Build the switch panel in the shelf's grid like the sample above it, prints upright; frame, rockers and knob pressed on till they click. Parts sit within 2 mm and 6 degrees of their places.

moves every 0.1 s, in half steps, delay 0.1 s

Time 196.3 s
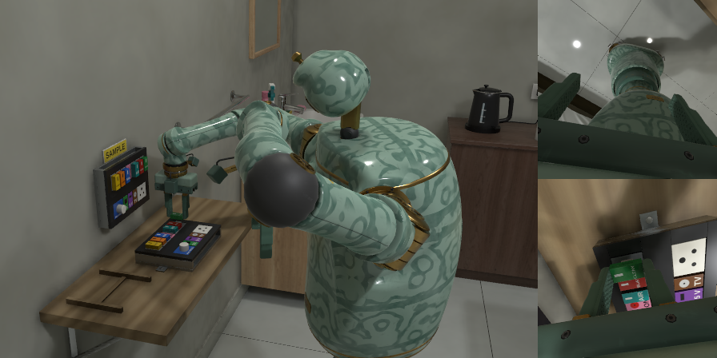C520 R440666615501600501597500474037e501599649 L500616482500600500484500599110e507562410

R500514500
R500514500
R500516500
R500516500e496496499
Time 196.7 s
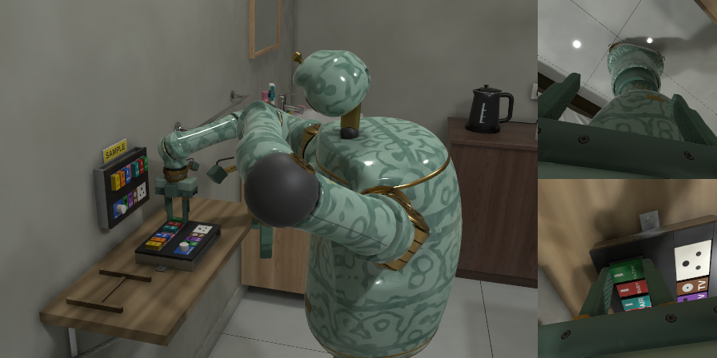C520 R440669615501600500596499473037e501600649 L500616482500600500484500599110e507562410

R502520500
R502524500
hold
R500516502
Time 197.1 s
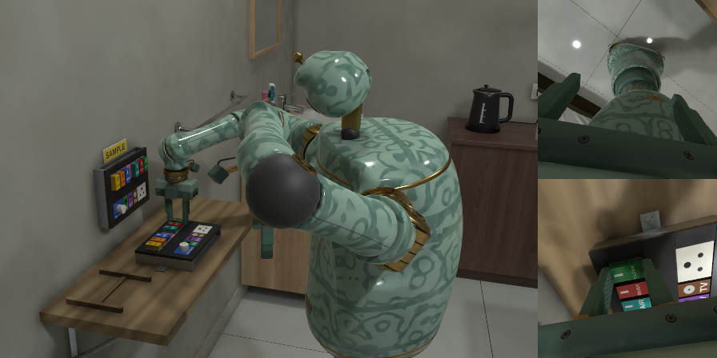C520 R440670615500600500596500473037e501599649 L500616482500600501484499599110e507563410

R500508502
R500504500
R500500500
R500498500
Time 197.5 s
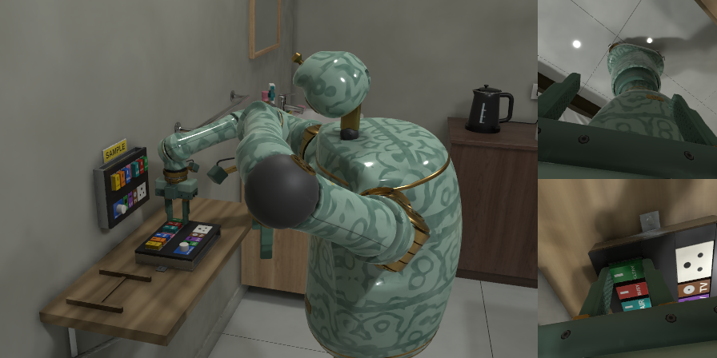C520 R440670615501600500596499473037e500599649 L500616482500600501484500599110e507563410

hold
hold
R502498500500500502510
hold
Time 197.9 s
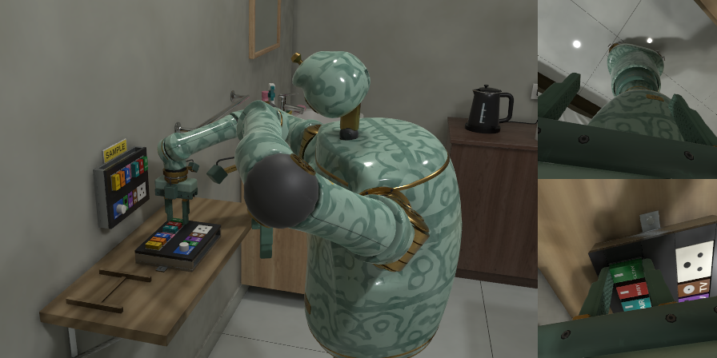C520 R440670615501600500596499473037e501599649 L500616482500600500484500599110e507563410

hold
hold
R500490500
R502472500
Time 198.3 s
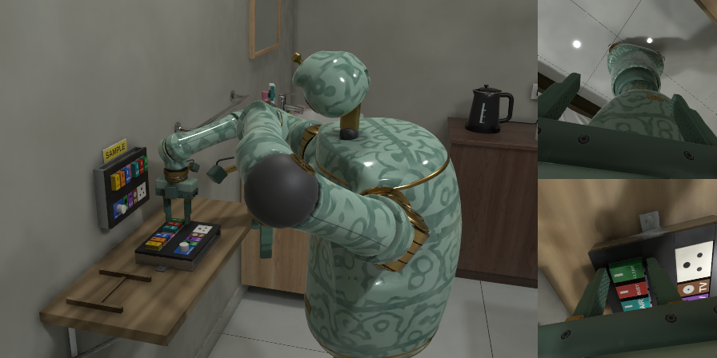C520 R440669615500600500596500473047e501599649 L500616482500600500484500599110e507563410

R518448501500498500517
R547424504
R576410508500500498533
R599404508
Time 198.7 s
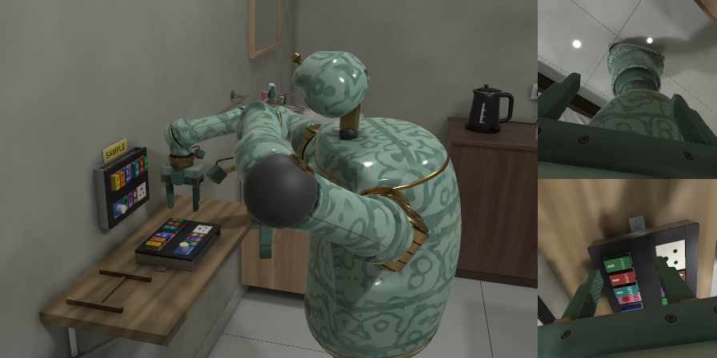C520 R446657616500600500597500474079e506598651 L499616482500600500484500599110e507563410

R590418507502500498517
R561438504
R531460501
R512482500
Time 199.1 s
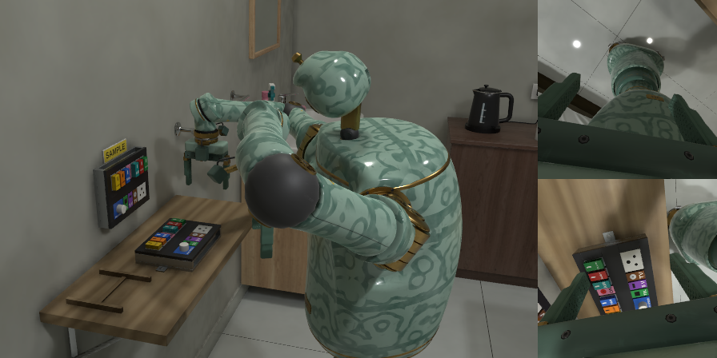C520 R461641617500600500596501474099e520600656 L500616482500600500484500599110e507563410

hold
hold
hold
hold
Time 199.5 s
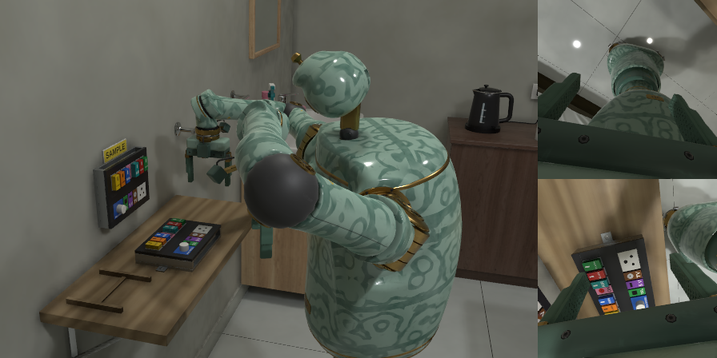C520 R462640617501600500596499474099e520600656 L500616482500600500484500599110e507563410

hold
hold
hold
hold
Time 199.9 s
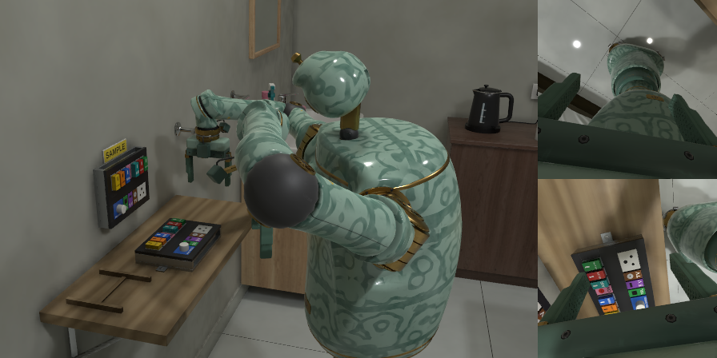C520 R462640617501600501596499474099e520600656 L500616482500600500484500599110e507563410

hold
hold
hold
hold
